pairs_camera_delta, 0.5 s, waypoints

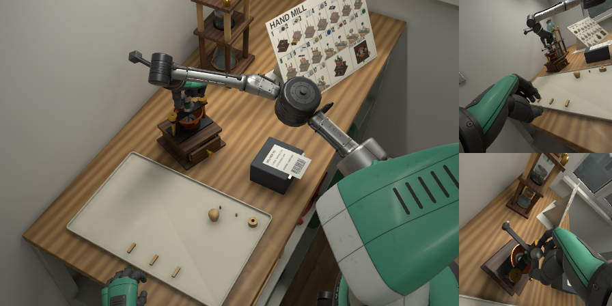R -118 -143 1357, -3 63 78, 58 -62 52, 11, tips 14 29 106, 17 66 108, 7 45 63, -10 43 56, -22 42 51. L -194 297 1091, 14 10 99, 21 97 -13, 16, tips 15 -32 124, 21 -62 125, 4 -62 125, -13 -63 122, -28 -65 109. Base. Camera 2004, -1 -63 -78

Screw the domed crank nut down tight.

R: position x=+0 y=+1 z=+1 rotation rx=+0.0 ry=+0.1 rz=-0.1 grip=+9 thumb thumb_x=+2 thumb_y=-6 thumb_z=+0 index index_x=-1 index_y=+6 index_z=-1 middle middle_x=+0 middle_y=+0 middle_z=+7 ring ring_x=+0 ring_y=-2 ring_z=+5 little little_x=+0 little_y=-2 little_z=+5 | L: position x=+0 y=+0 z=+1 grip=+1 thumb thumb_x=+0 thumb_y=+0 thumb_z=+0 index index_x=+0 index_y=+0 index_z=+0 middle middle_x=+0 middle_y=-1 middle_z=+0 ring ring_x=+0 ring_y=-1 ring_z=+0 little little_x=+0 little_y=+1 little_z=+0 | base forward=+0 left=+0 turn_left=+0.0
